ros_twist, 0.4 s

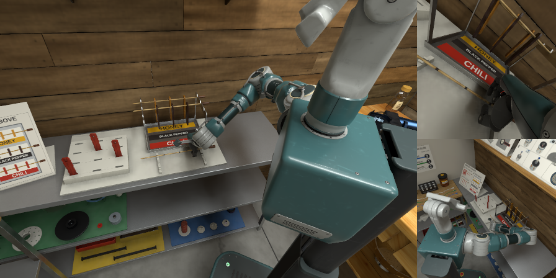R 441 -305 18, 5 -7 -100, 62 -78 9, 12, tips 17 28 106, 18 67 108, 4 43 74, -10 40 66, -21 39 60. Base. Camera 146 370 760, 23 -71 -67, -93 -37 7

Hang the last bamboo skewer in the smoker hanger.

twist: {linear: {x: 0.000, y: 0.000, z: 0.000}, angular: {x: 0.00, y: 0.00, z: 0.00}}
gripper: {position: 0.004}
thumb: {thumb_x: 0.000, thumb_y: 0.010, thumb_z: 0.000}
index: {index_x: 0.000, index_y: -0.015, index_z: -0.001}
middle: {middle_x: 0.000, middle_y: 0.000, middle_z: 0.000}
ring: {ring_x: 0.000, ring_y: 0.000, ring_z: 0.000}
little: {little_x: 0.000, little_y: 0.000, little_z: 0.000}
cmd_vel: {linear: {x: 0.000, y: 0.000}, angular: {z: 0.000}}
